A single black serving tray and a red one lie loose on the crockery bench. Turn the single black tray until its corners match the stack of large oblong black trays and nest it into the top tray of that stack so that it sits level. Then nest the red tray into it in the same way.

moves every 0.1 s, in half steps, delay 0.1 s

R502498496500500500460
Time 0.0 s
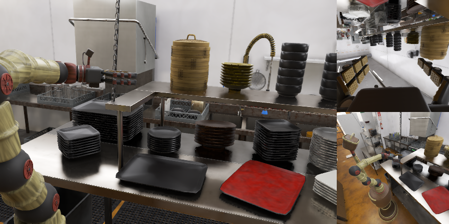C517 R466547523593507536464501593132e404532395

R505502494504502505460
R512510489505506511460
R518518484511510519500
R525524480515512524500
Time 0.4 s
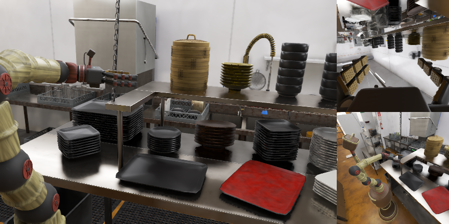C517 R468549521594512533468494595130e402531395

R528528477516514528460
R527530476517516530460
R525530477518518529460
R524530478518518529460
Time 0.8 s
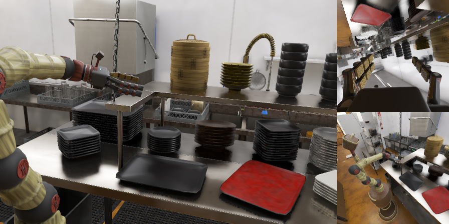C517 R473555517593526526479479596103e399531396

R524530478518518529460
R521532477517518527460
R519530479519518526460
R519530479519520526460
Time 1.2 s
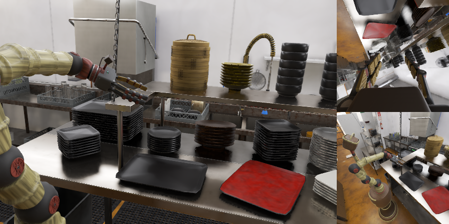C517 R478563513588543518500462592062e394530399

R519530479519520526460
R517530480519520526500
R516530481518520524500
R514530482518522524500
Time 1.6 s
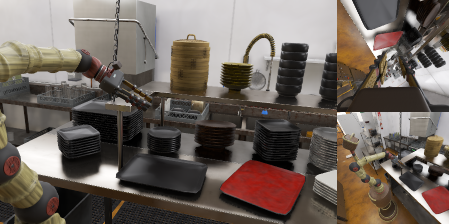C517 R481569509582555513519452586030e391529402

R514530482518522524500
R513530481519522523500
R511530482519522523500
R511530482519522523500
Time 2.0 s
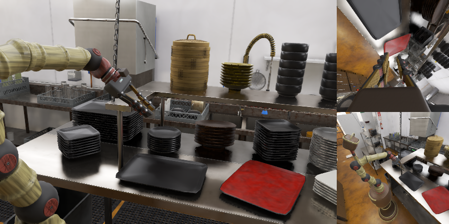C517 R484576506573568509541446574022e388528406

R511530482519522523500
R510530483518524521500
R508530484518524521500
R508530484518524521500
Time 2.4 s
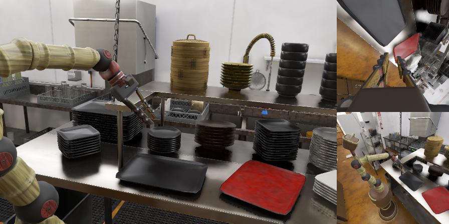C517 R486584503561579507564446555022e385527412

R508530484518524521500
R508530484518524521500
R507530485518524521500
R507530485518526521500
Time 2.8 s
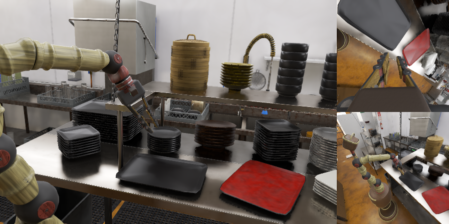C517 R487590501551586508578450538022e384527416

R505526486516522518500
R503518490512516513500
R500510493506510508500
hold
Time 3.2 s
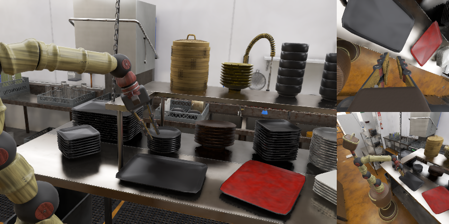C517 R488596499541591511588458520022e384526420

hold
R500496497
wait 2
R501496494
hold
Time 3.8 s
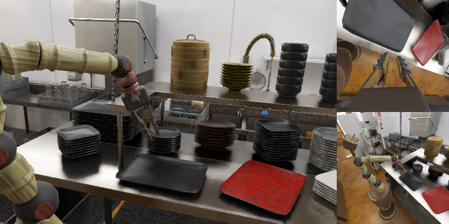C517 R488596499541591511588458520022e384526420

R501496494
hold
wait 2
R498502497501502502500
R494514495505506506500
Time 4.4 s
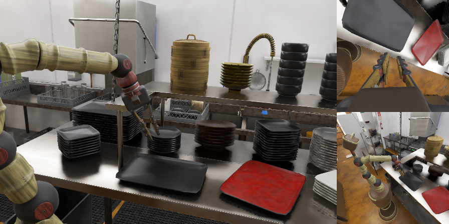C517 R488596498541591511589458520022e384526420

R490530493509512513500
R486544491514520519500
R480556493519528526500
R477566492524536532500
